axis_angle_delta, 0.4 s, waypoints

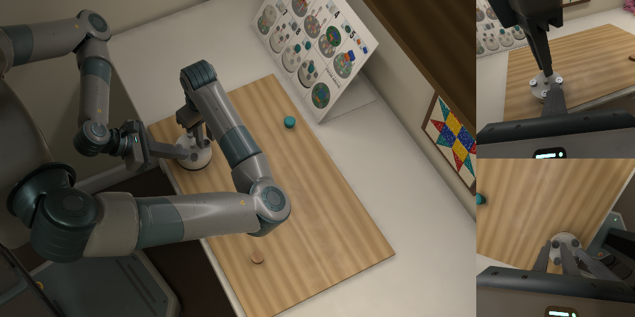R 504 -28 80, -1 0 -100, -100 -9 1, 25. L 433 -24 72, 73 -31 -61, -39 -92 0, 0. Base. Camera 34 -846 1534, 30 42 -86, 79 -61 -2

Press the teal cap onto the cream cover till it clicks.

right position: 1.1 -0.3 1.4; rotation: -0.10 0.37 0.92 0.5; gripper: 4.7
left position: 0.0 0.1 -0.4; rotation: 0.75 0.66 0.06 0.8
base: 0.0 0.0 0.0
